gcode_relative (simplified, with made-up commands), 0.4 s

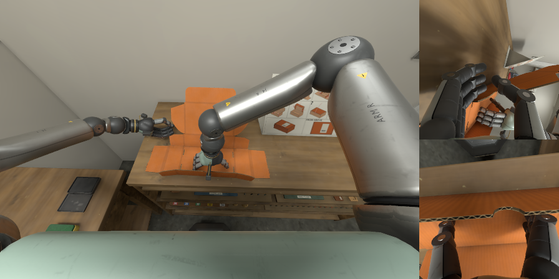R 418 -4 19, 13 1 -99, 4 100 2, 126, tips 0 -75 146, 23 74 147, 0 74 146, -23 74 146. L 605 200 65, 31 -85 -42, 14 -39 91, 9, tips 0 13 143, 23 -14 146, 0 -14 146, -23 -11 146. Base. Head 0 53. Camera 128 1 596, 60 0 -80, 0 -100 0

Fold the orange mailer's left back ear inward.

T1 G91 G1 X0.1 Y-0.3 Z0.0 A0.0 B0.0 C0.0 S115.6
T2 G91 G1 X-31.8 Y-17.2 Z-8.7 A-0.8 B-0.5 C-1.6 S7.0
T2 M100 (thumb) 0.0 -6.8 -2.3
T2 M100 (index) 0.0 3.9 -1.6
T2 M100 (middle) 0.0 2.6 -0.8
T2 M100 (ring) 0.0 3.3 -0.3
